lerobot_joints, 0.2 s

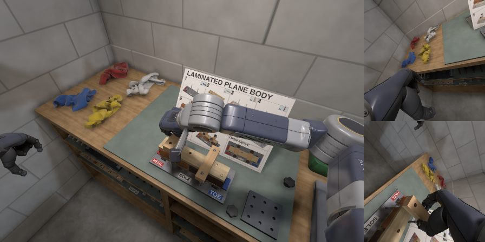R joints 23 79 -82 106 51 -72 17, 480 17 194, 29 -19 -94, 51 86 -1, 26, tips 15 26 124, 23 67 125, 6 67 125, -10 42 56, -22 42 51. L joints 103 67 -74 106 74 -74 -4, 392 460 181, 0 0 -100, -100 0 0, 44, tips 15 -6 124, 15 -87 125, 6 -44 74, -10 -40 66, -21 -39 59. Torso joints 639. Base. Head 0 46. Camera 114 2 642, 69 0 -72, 0 -100 0
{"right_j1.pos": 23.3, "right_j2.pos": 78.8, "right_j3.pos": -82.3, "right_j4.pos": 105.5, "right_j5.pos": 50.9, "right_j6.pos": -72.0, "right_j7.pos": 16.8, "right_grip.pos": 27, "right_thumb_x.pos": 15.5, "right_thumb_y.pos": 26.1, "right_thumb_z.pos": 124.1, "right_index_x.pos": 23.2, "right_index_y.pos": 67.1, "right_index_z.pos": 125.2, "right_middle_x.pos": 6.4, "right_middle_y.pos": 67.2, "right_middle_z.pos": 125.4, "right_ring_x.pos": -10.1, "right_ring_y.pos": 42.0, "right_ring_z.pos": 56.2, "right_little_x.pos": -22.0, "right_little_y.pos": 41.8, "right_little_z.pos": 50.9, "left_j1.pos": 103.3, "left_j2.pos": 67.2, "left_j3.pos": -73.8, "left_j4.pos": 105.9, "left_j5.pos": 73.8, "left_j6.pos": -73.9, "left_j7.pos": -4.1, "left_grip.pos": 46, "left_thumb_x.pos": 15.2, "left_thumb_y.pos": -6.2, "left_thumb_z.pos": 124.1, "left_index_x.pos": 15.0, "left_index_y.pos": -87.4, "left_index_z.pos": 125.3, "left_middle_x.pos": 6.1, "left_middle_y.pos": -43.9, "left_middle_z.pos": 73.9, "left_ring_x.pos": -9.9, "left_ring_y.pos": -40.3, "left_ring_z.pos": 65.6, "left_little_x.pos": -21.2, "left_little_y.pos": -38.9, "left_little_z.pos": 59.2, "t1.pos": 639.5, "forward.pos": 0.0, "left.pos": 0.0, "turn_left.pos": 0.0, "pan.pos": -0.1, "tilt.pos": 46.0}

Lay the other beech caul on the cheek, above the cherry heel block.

{"right_j1.pos": 23.0, "right_j2.pos": 75.0, "right_j3.pos": -85.6, "right_j4.pos": 104.3, "right_j5.pos": 46.0, "right_j6.pos": -69.2, "right_j7.pos": 17.4, "right_grip.pos": 12, "right_thumb_x.pos": 18.2, "right_thumb_y.pos": 53.0, "right_thumb_z.pos": 114.4, "right_index_x.pos": 21.5, "right_index_y.pos": 52.1, "right_index_z.pos": 120.4, "right_middle_x.pos": 5.8, "right_middle_y.pos": 53.1, "right_middle_z.pos": 120.1, "right_ring_x.pos": -10.6, "right_ring_y.pos": 41.5, "right_ring_z.pos": 56.9, "right_little_x.pos": -21.7, "right_little_y.pos": 41.8, "right_little_z.pos": 50.7, "left_j1.pos": 103.3, "left_j2.pos": 67.2, "left_j3.pos": -73.8, "left_j4.pos": 105.9, "left_j5.pos": 73.8, "left_j6.pos": -73.9, "left_j7.pos": -4.1, "left_grip.pos": 46, "left_thumb_x.pos": 15.2, "left_thumb_y.pos": -6.2, "left_thumb_z.pos": 124.1, "left_index_x.pos": 14.9, "left_index_y.pos": -87.4, "left_index_z.pos": 125.8, "left_middle_x.pos": 6.1, "left_middle_y.pos": -43.9, "left_middle_z.pos": 74.0, "left_ring_x.pos": -10.0, "left_ring_y.pos": -40.4, "left_ring_z.pos": 65.4, "left_little_x.pos": -20.9, "left_little_y.pos": -38.9, "left_little_z.pos": 59.2, "t1.pos": 639.4, "forward.pos": 0.0, "left.pos": 0.2, "turn_left.pos": 0.0, "pan.pos": -0.1, "tilt.pos": 46.0}
